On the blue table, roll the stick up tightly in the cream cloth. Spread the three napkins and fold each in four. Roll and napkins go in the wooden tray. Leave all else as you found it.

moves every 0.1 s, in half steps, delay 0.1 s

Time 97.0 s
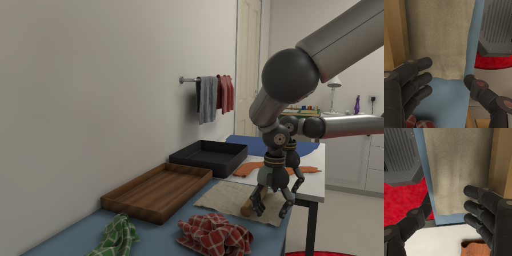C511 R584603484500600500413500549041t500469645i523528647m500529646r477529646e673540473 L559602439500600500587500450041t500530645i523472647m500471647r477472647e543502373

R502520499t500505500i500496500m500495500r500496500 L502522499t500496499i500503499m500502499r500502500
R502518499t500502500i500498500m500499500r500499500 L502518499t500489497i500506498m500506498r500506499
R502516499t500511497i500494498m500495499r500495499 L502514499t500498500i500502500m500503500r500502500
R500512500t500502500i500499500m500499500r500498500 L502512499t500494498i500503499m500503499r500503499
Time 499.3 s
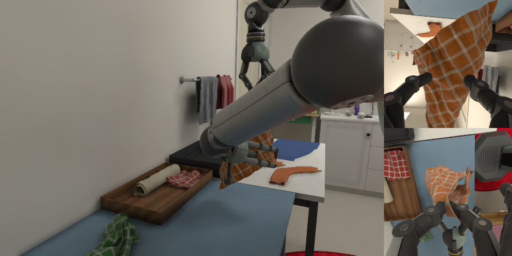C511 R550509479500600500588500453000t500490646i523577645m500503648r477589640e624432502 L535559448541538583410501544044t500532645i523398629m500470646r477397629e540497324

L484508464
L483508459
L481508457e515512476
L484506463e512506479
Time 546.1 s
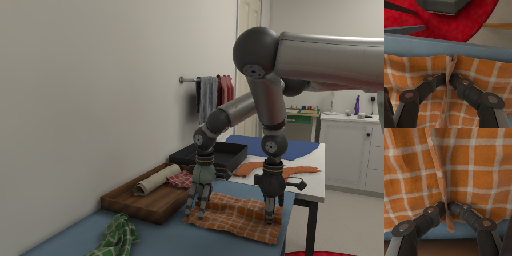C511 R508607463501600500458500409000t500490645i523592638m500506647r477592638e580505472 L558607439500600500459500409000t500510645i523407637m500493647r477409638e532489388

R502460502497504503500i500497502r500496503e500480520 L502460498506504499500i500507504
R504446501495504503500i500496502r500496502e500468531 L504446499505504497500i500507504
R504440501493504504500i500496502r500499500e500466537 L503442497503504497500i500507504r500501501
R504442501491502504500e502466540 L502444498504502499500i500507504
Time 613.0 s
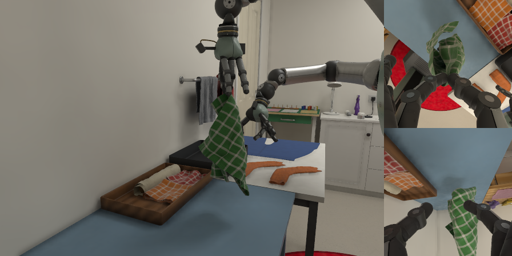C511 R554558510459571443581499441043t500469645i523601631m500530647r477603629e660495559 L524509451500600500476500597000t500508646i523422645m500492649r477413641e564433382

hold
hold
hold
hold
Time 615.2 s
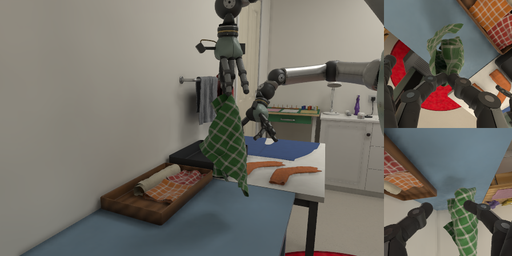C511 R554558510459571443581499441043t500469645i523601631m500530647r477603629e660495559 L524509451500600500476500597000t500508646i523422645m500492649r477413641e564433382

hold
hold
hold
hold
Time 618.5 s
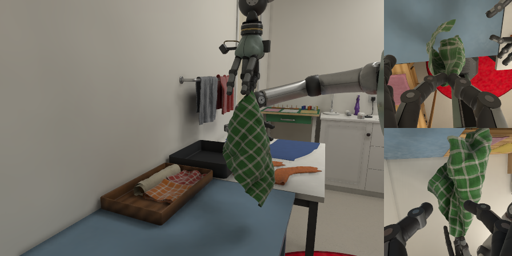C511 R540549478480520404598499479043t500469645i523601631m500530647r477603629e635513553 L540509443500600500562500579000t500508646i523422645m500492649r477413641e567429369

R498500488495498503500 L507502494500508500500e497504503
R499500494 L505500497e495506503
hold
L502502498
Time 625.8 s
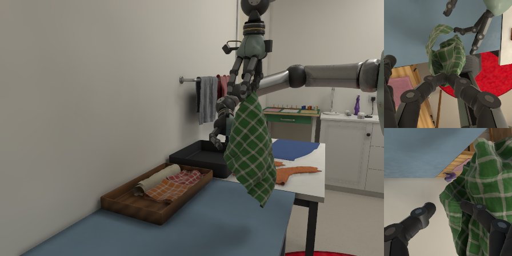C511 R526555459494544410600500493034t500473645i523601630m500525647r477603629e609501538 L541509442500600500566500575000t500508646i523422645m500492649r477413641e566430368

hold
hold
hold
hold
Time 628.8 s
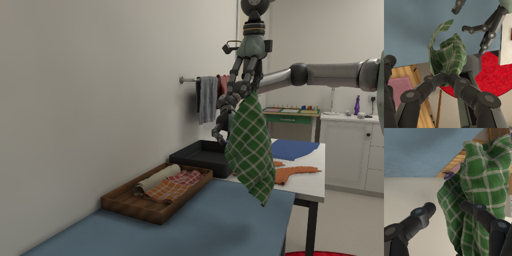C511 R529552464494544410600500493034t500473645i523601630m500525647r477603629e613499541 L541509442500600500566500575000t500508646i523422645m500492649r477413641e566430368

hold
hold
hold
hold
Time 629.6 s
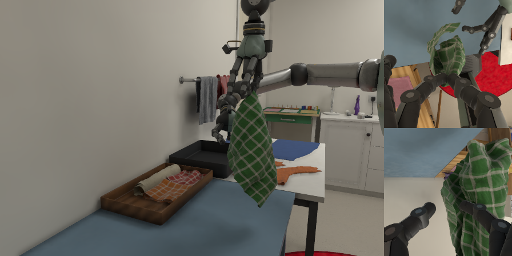C511 R529552464494544410600500493034t500473645i523601630m500525647r477603629e613499541 L541509442500600500566500575000t500508646i523422645m500492649r477413641e566430368

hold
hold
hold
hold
R509500494498502500500
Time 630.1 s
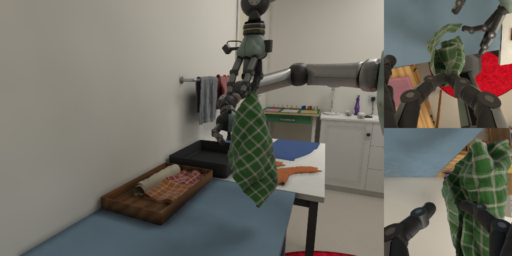C511 R529552464494544410600500493034t500473645i523601630m500525647r477603629e613499541 L541509442500600500566500575000t500508646i523422645m500492649r477413641e566430368

R514500491498504500500
R510500488498506500500
R503500485498506500500
R501500484496506501500
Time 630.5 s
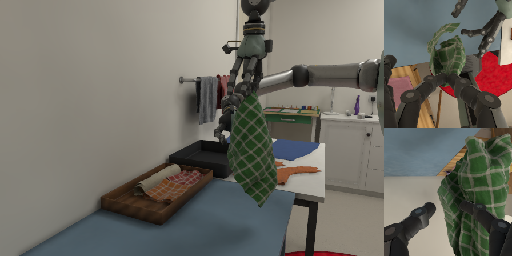C511 R531552462490542410599500489034t500473645i523601630m500525647r477603629e616501543 L541509442500600500566500575000t500508646i523422645m500492649r477413641e566430368

R499502486496506501500
R498502488498504500500
R498500490
hold
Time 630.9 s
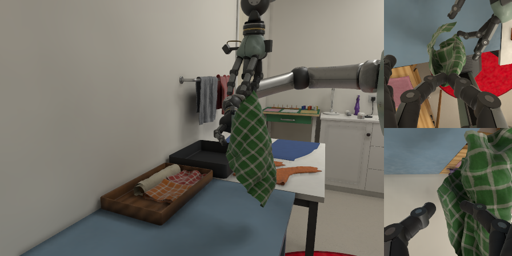C511 R530552459487541409599500486034t500473645i523601630m500525647r477603629e616503543 L541509442500600500566500575000t500508646i523422645m500492649r477413641e566430368

R501502496
hold
hold
hold
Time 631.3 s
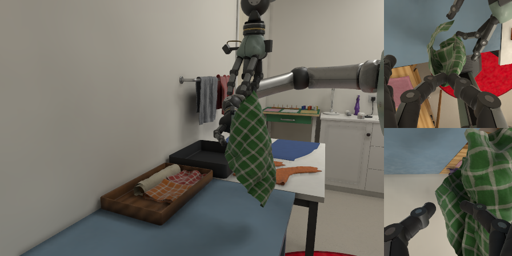C511 R530552459487541409599500486034t500473645i523601630m500525647r477603629e616503543 L541509442500600500566500575000t500508646i523422645m500492649r477413641e566430368

hold
hold
hold
hold
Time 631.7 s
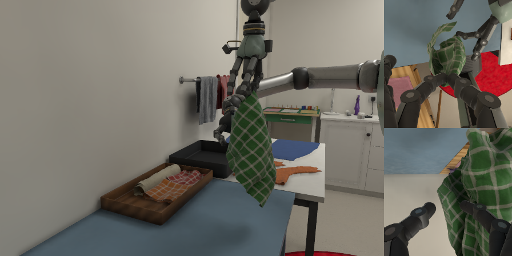C511 R530552459487541409599500486034t500473645i523601630m500525647r477603629e616503543 L541509442500600500566500575000t500508646i523422645m500492649r477413641e566430368

hold
hold
hold
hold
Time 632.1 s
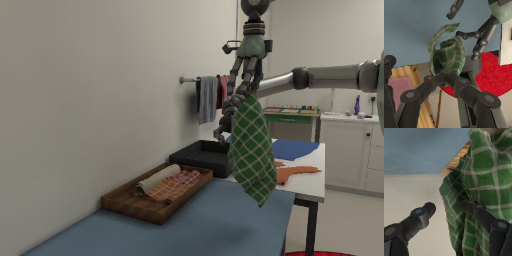C511 R530552459487541409599500486034t500473645i523601630m500525647r477603629e616503543 L541509442500600500566500575000t500508646i523422645m500492649r477413641e566430368

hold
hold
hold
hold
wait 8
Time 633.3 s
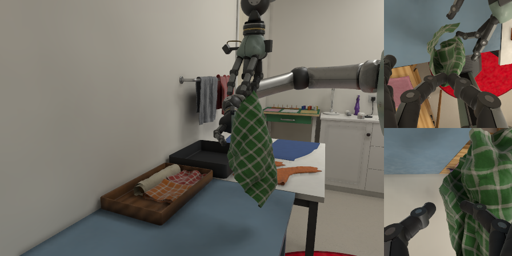C511 R530552459487541409599500486034t500473645i523601630m500525647r477603629e616503543 L541509442500600500566500575000t500508646i523422645m500492649r477413641e566430368

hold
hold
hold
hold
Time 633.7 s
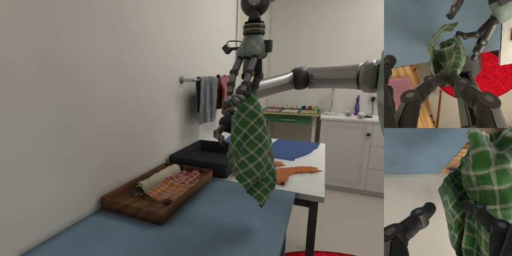C511 R530552459487541409599500486034t500473645i523601630m500525647r477603629e616503543 L541509442500600500566500575000t500508646i523422645m500492649r477413641e566430368

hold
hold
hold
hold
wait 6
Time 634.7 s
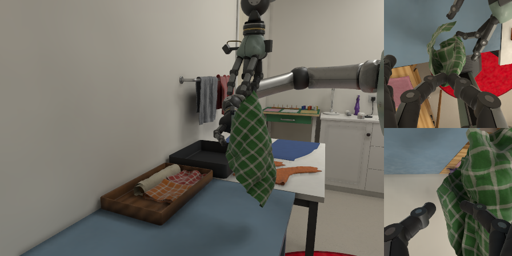C511 R530552459487541409599500486034t500473645i523601630m500525647r477603629e616503543 L541509442500600500566500575000t500508646i523422645m500492649r477413641e566430368

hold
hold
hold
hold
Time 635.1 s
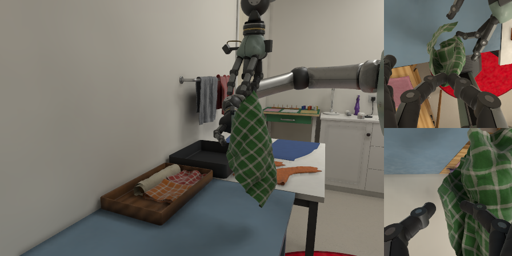C511 R530552459487541409599500486034t500473645i523601630m500525647r477603629e616503543 L541509442500600500566500575000t500508646i523422645m500492649r477413641e566430368

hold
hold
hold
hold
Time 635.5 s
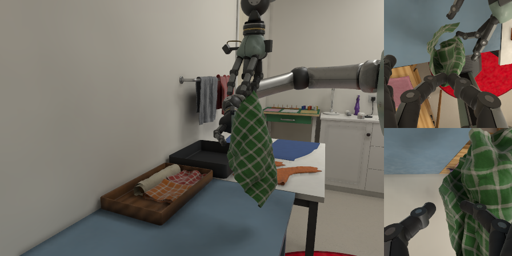C511 R530552459487541409599500486034t500473645i523601630m500525647r477603629e616503543 L541509442500600500566500575000t500508646i523422645m500492649r477413641e566430368

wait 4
R501502496t500502500m500498500
R501502494t500505500m500495500
R498502492
R498502492t500505500m500495500
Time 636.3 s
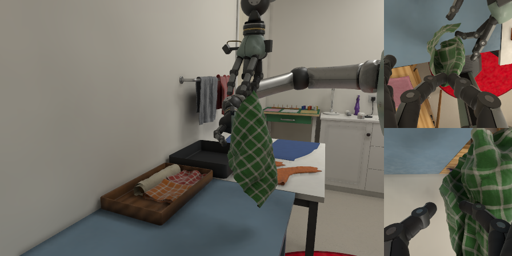C511 R529552458487541409599500486027t500476645i523601630m500521647r477603629e615503543 L541509442500600500566500575000t500508646i523422645m500492649r477413641e566430368

R498502492t500505500m500495500
R498502492t500505500m500495500
R498504492t500505500m500495500
R499504494t500505500m500494500
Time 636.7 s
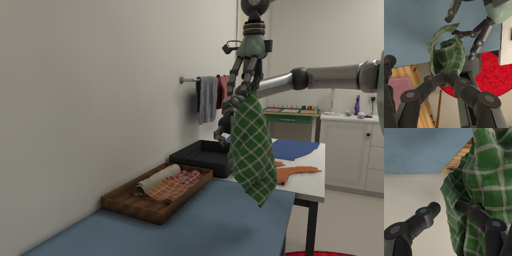C511 R528553457487541409599500486017t500482645i523601630m500516647r477603629e614504542 L541509442500600500566500575000t500508646i523422645m500492649r477413641e566430368

Rt500505500m500494500
R502500498t500505500m500494500
Rt500505500m500494500
Rt500505500m500494500
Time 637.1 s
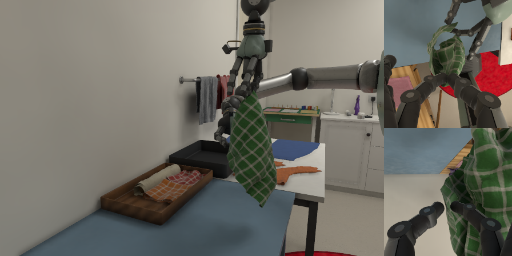C511 R528553456487541409599500486005t500487645i523601630m500510647r477603629e614504542 L541509442500600500566500575000t500508646i523422645m500492649r477413641e566430368

Rt500505500m500494500
Rt500505500m500495500
Rt500505500m500493499
Rt500506500
Rt500504498m500494497
Rt500509496i500499500m500486494r500497503
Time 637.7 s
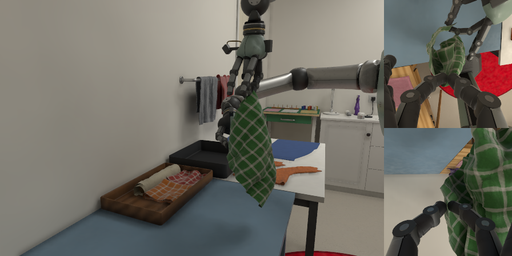C511 R528553456487541409599500486000t500489647i523601630m500507649r477603629e614504542 L541509442500600500566500575000t500508646i523422645m500492649r477413641e566430368

Rt500513494i500496503m500480490r500494505
Rt500515493i500493506m500478489
Ri500494505r500494505
Ri500496503r500494505
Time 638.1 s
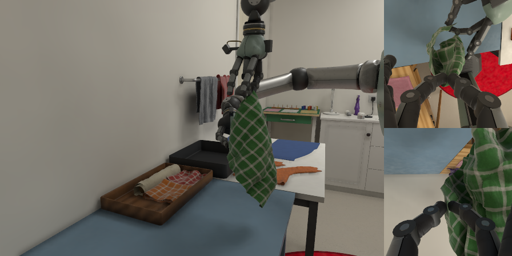C511 R528553456487541409599500486000t500490646i523594637m500507648r477597634e614504542 L541509442500600500566500575000t500508646i523422645m500492649r477413641e566430368

Ri500496503r500493505
Rr500493505
hold
Ri500498501r500494503
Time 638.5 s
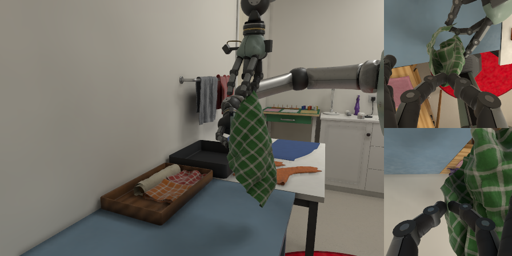C511 R528553456487541409599500486000t500490646i523590639m500507648r477590639e614504542 L541509442500600500566500575000t500508646i523422645m500492649r477413641e566430368

hold
Rr500496502
Ri500497501r500494503
Ri500496502r500494503
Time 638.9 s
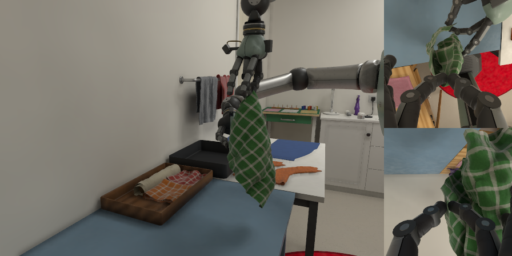C511 R528553456487541409599500486000t500490646i523588640m500507648r477584642e614504542 L541509442500600500566500575000t500508646i523422645m500492649r477413641e566430368

Ri500495503
Ri500494503r500496502
hold
Ri500497501
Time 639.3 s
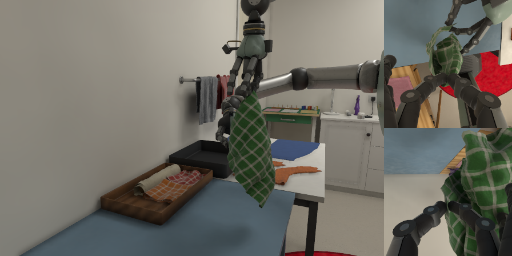C511 R528553456487541409599500486000t500490646i523581644m500507648r477578645e614504542 L541509442500600500566500575000t500508646i523422645m500492649r477413641e566430368

Ri500497501
hold
Ri500498501
hold
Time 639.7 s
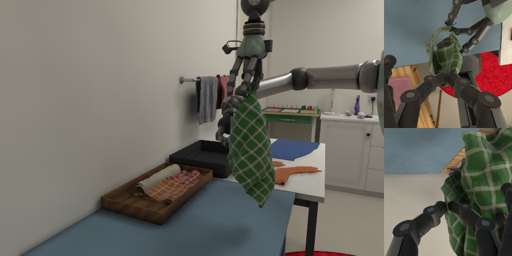C511 R528553456487541409599500486000t500490646i523578645m500507648r477578645e614504542 L541509442500600500566500575000t500508646i523422645m500492649r477413641e566430368

hold
hold
R506494509506502499500 L502504498
R511488522514506497500 L499508496
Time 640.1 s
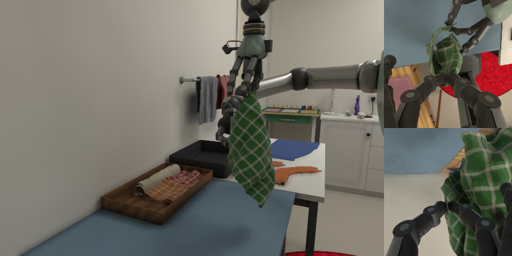C511 R528552457487542410599500486000t500490646i523578645m500507648r477578645e614503542 L540509442500600500566500575000t500508646i523422645m500492649r477413641e566430368

R520478535522508497500 L499514494
R523470540528510496500 L498518492
R523464540529512494500 L496520493
R522464536529512494500 L494522493
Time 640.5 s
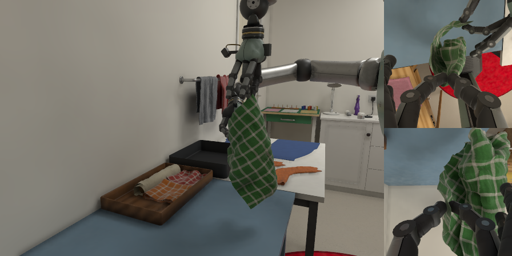C511 R533546466482558421598500478000t500490646i523578645m500507648r477578645e621491546 L540513441500600500566500575000t500508646i523422645m500492649r477413641e564431367

R521462532529512492500e518428496 L492524493500496500500
R522460528529514490500 L492526493500492500500
R525456523527514490500 L492526493500492500500
R529454520527514490500 L492528493500490500500
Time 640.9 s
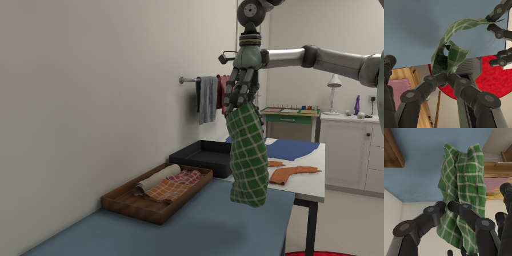C511 R537537473479575437595499468000t500490646i523578645m500507648r477578645e626477545 L537518440500600500562500578000t500508646i523422645m500492649r477413641e561433367

R530450516527514490500 L493528495500490500500
R529450512527514490500 L493528495500492500500
R524458509523512491500 L495526495500494500500
R519470502515508495500 L497520495502496502500
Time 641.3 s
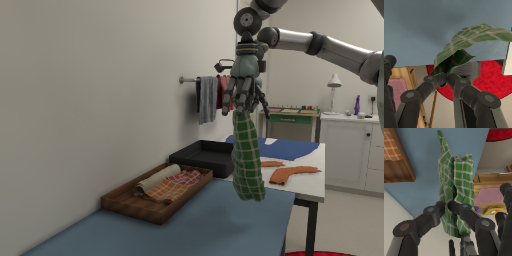C511 R543527477479586454591500458000t500490646i523578645m500507648r477578645e628464542 L536524439500600499557500582000t500508646i523422645m500492649r477413641e557436367

R510486500507504496500 L498510498
L500502500500498500500
hold
hold
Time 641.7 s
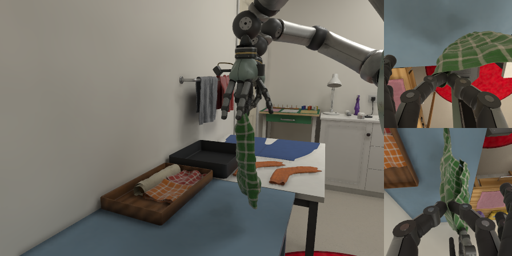C511 R544525477479588458590500456000t500490646i523578645m500507648r477578645e628462540 L535525439500600500556500583000t500508646i523422645m500492649r477413641e557437367

hold
L503502497
hold
R503500495
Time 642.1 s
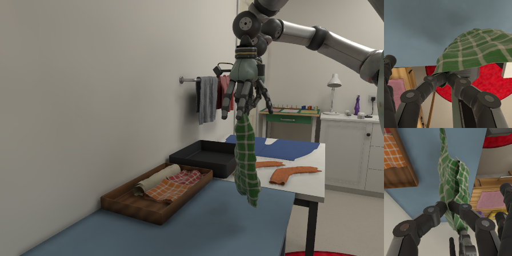C511 R544525477479588457590500456000t500490646i523578645m500507648r477578645e628462540 L535525439500600500556500583000t500508646i523422645m500492649r477413641e557437367

hold
R502502498
hold
hold
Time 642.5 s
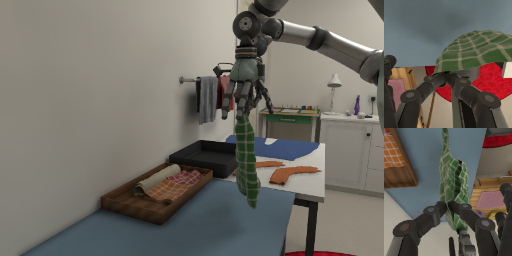C511 R544525477479588457590500456000t500490646i523578645m500507648r477578645e628462540 L535525439500600500556500583000t500508646i523422645m500492649r477413641e557437367

hold
hold
hold
hold
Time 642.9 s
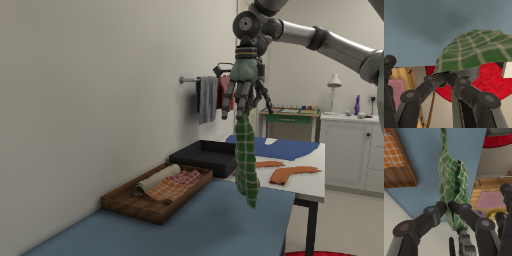C511 R544525476479588457590500456000t500490646i523578645m500507648r477578645e628462540 L535525439500600500556500583000t500508646i523422645m500492649r477413641e557437367

hold
R502498500 Lt500488494i500499500m500521489r500499499
R502494500 Lt500499497i500490495m500508494r500494496
R502494498 Lt500514499i500486492m500489497r500489492
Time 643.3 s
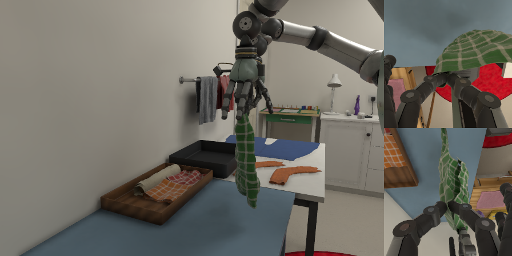C511 R544524477479588457590500456000t500490646i523578645m500507648r477578645e628462540 L535525439500600500556500583000t500508646i523420644m500492649r477412640e557437367

R503494497 L502500498t500521499i500482489m500480498r500488490
R505492497504504499500 L498502490499494496500t500523500i500486491m500478499r500491492
R505488497507510496500 L492502479496486493500t500515500i500489492m500485500r500493494
R505484495509514494500 L485502468496480489500t500507500i500492494m500494500
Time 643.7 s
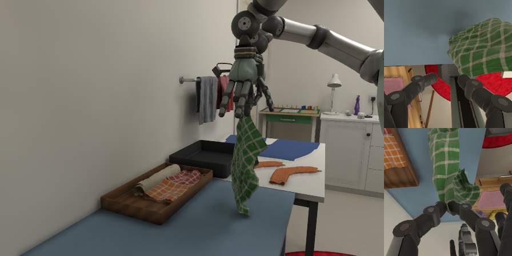C511 R545522477479589460588500453000t500490646i523578645m500507648r477578645e628460539 L534525437503600499552500586037t500528645i523402633m500473646r477403634e556437366

R507482492511518494500 L482504463495474485500
R509482494514520491500e491462467 L482506463492470483500
R509482494514520491500e490460461 L484506464492470483500
R507484494512518491500 L488506472492472483500
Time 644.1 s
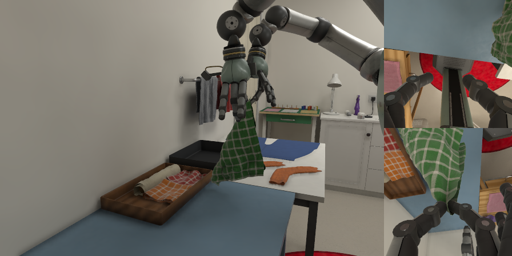C511 R546518476480594472581500441000t500490646i523578645m500507648r477578645e627453533 L530526430516599496532499595041t500530645i523397629m500471646r477398630e553440364

R507486494512518491500 L491508477492472483500
R507488496510518492500 L492510483496472482500
R505490497507518494500 L495514487502472479500
R505490495505518495500e494476473 L495518487504472479500
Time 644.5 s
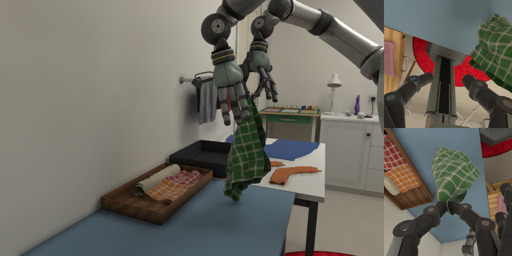C511 R547515475482597481572500430000t500490646i523578645m500507648r477578645e625448527 L528527426530595499511498599041t500530645i523397629m500471646r477398629e549445363

R505492495505516493500e499468465 L497522486504474479500
R505492495505516493500e495474466 L498526488504474479500
R505492495507518492500e491482469 L498530488504472479500
R503494497505518493500e493480467 L500532490504474479500
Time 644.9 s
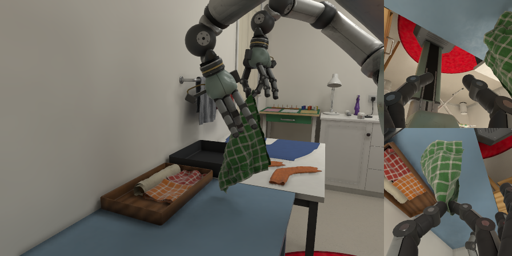C511 R547513474486598487562499421000t500490646i523578645m500507648r477578645e624443520 L527532424545589509489495599041t500530645i523397629m500471646r477398629e543453357

R503494497505516495500e496476464 L500536492504474479500
R503494495505516495500 L500538492504474479500
R503494495505518495500e494478462 L502536491504474479500
R503496497505518493500e497474458 L503536493504472479500
